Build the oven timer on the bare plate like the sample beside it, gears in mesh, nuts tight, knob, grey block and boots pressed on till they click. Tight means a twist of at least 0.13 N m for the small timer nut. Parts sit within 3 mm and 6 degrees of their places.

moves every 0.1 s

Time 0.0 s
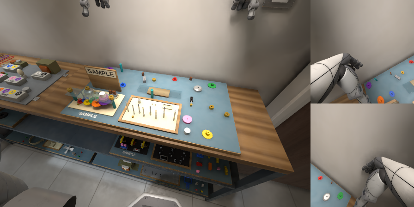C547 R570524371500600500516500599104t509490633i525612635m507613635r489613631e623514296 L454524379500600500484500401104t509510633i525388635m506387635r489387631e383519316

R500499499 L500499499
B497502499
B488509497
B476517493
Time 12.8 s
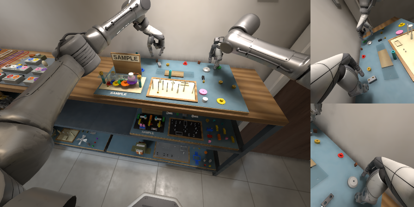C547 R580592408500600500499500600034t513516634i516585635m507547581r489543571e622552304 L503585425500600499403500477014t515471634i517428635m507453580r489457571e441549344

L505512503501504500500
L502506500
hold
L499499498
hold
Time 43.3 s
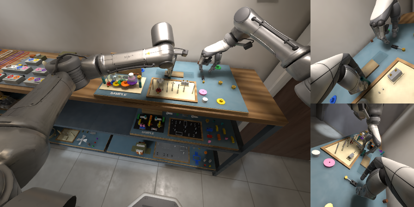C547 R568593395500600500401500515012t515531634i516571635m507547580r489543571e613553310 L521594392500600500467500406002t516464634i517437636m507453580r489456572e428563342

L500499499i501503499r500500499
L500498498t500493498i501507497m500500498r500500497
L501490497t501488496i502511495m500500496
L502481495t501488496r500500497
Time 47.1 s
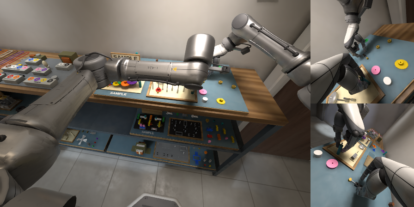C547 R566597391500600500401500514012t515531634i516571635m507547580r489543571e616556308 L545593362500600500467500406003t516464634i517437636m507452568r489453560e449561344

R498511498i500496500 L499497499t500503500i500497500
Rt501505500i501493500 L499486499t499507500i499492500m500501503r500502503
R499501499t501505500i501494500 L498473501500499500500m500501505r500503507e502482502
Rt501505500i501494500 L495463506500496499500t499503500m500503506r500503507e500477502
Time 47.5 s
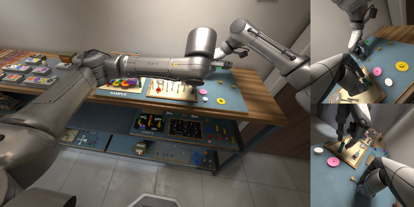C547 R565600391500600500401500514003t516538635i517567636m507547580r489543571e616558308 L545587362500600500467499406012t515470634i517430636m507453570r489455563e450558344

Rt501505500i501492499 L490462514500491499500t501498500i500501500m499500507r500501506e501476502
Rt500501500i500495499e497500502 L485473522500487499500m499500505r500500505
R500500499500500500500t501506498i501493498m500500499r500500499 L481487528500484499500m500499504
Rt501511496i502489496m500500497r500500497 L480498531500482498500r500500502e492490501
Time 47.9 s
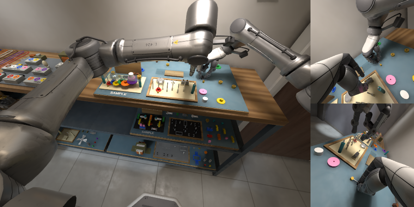C547 R565600391500600500401500514000t517539635i517564636m507547580r489543571e616557308 L541576369501600499481500402010t515468634i517431636m507454577r489456570e448550345

R499498499t501515495i502486495m500500496 L479504531500481498500m500500503e491490501
R498490498500502500500t501513495i502486495r500500497 L479505531500481498500e494495501
R495481497500505500500t501513495i502486495m500500497r500500497 L479506530501482498500
R490478496500510500500t501513495m500500497r500500497 L479506530501482498500m500499501
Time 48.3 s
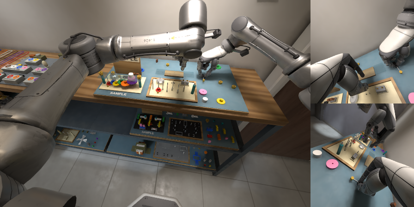C547 R565597391500600500402500517000t517540634i517563636m507547576r489543567e617556307 L531579384505600500512499401009t516468634i517431636m507454580r489456571e445548345

R484482495500515500500t501513496m500500497r500500497 L479505530501482499500
R482488495500518500500t501513496m500500497r500501497e509493493 L480505530501482499500
R482493494500518500500t501513496m500500497r500501497 L480506530501482498500
R483495494500518500500t501514496m500500497r500501497 L480506530502482498500
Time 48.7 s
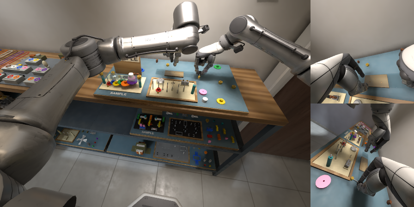C547 R558591389500600500409500540000t517540634i517563636m507547572r489544563e622552304 L523581397507600502537499407009t516468634i517431636m507453581r489456571e446550345

R482497494500518500500t501514496m500500497r500501498 L480506530502482499500
R482498494501518500500t501514495m500500497 L480506529502482499500
R482499494501518500500t501513495m500501497r500502499 L480506529502482499500
R482500494500519500500t501513495 L480505530502482499500e515500499
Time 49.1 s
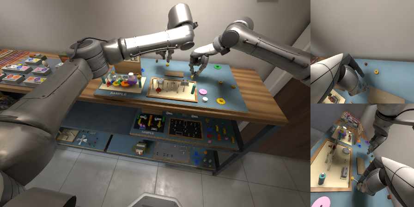C547 R551591387501600500422500563000t517540634i517563636m507548569r489545561e624552303 L515584411508600505560499420009t516468634i517431636m507453581r489456571e449551345

R482499494500519500500t501513496 L480505530502481499500e518498498
R482499494500518500500t501513496 L480506530502482499500e522499498
R482500494500518500500t501513496 L481508529503483499500e525501498
R482499494500518500500t501514495 L484509524503485499500
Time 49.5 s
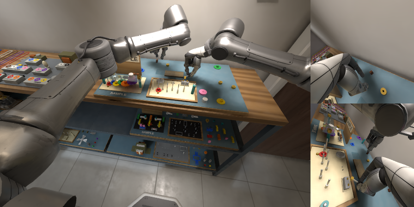C547 R544591385500600500442501582000t517540634i517563636m507549568r489546561e622552304 L507588424508599509579499439009t516468634i517431636m507453581r489456571e457551344

R482499494500518500500t501514495 L488510517502489499500
R483499494501518500500t501514495 L493506509502494500500
R482499494501518500500t501513496
R482499494500518500500t501513496
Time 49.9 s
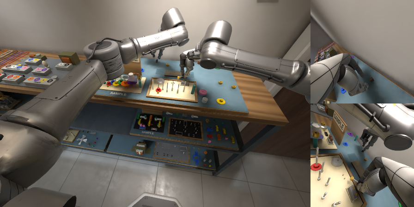C547 R537591383500600500466500594000t517540634i517563636m507549568r489546561e618553307 L503591429507599512586500448009t516468634i517431636m507453581r489456571e462551343

R482499494500518500500t501513496
R482500495500518500500t501514495e480501513
R482501495500518500500t501514495e479500513
R482503494500518500500t501514495
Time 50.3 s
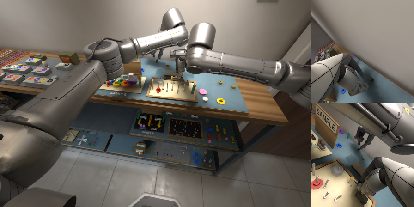C547 R530591381499600500489500599000t517540634i517563636m507549568r489546561e610553312 L503591429507599512585500448009t516468634i517431636m507453581r489456571e462551343

R483504494500518499500t501513496
R486508495500515499500t501513496
R489512496500511499500t501513496
R494510498500506500500t501514495
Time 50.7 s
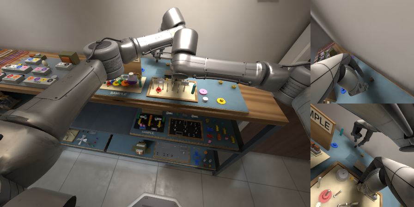C547 R524595379500600500514500599000t517540634i517563636m507549568r489546561e602555317 L504590429507599512585500448009t516468634i517431636m507453581r489456571e462551343

R498503499500502500500t501514495
Rt501514495
Rt501513496
Rt501513496
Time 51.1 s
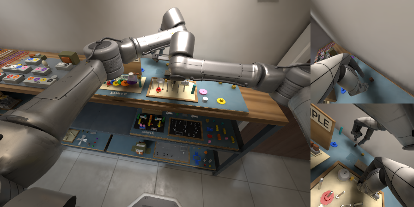C547 R523596379500600500516500599000t517540634i517563636m507549568r489546561e600556317 L504590429507599512585500448009t516468634i517431636m507453581r489456571e462551343

Rt501513496
Rt501514495
Rt501514495
Rt501514495 L499499497
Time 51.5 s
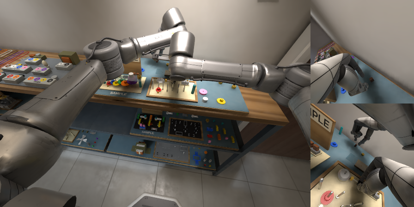C547 R523596379500600500516500599000t517540634i517563636m507549568r489546561e601556317 L503590429507599512585500448009t516468634i517431636m507453581r489456571e462551343

Rt501513496
Rt500513496 L499499498
Rt500513496
Rt501514495
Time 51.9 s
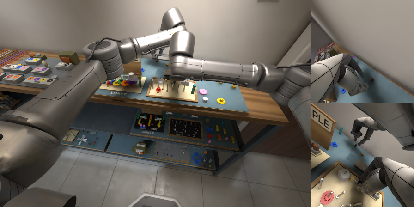C547 R523596379500600500516500599000t517540634i517563636m507549568r489546561e601556317 L503590429507599512585500448009t516468634i517431636m507453581r489456571e461551343

R500499499500501500500t501514495
R500500499t501514495
R499501499t500513496
R499502499t500513496
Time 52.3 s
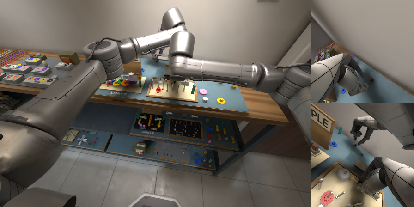C547 R523596379500600500517500599000t517540634i517563636m507549568r489546561e600556317 L503590429507599512585500448009t516468634i517431636m507453581r489456571e461551343

R499503499t500513496
Rt500514495
Rt500514495
Rt500514495
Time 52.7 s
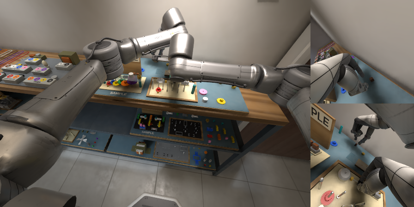C547 R523597379500600500517500599000t517540634i517563636m507549568r489546561e600557317 L503590429507599512585500448009t516468634i517431636m507453581r489456571e461551343

Rt500514495
R500499499t500513495
R500500499t500507498i501493498
R500502499t500500501i500500501
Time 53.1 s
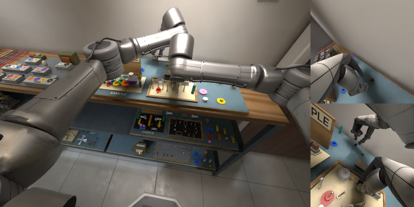C547 R523597379500600500517500599000t517540634i517563636m507549568r489546561e600557317 L503590429507599512585500448009t516468634i517431636m507453581r489456571e461551343

R500502498t500499500i500501500
R500501499
Rt500500499i500500499
R499499499t500499500i500501500
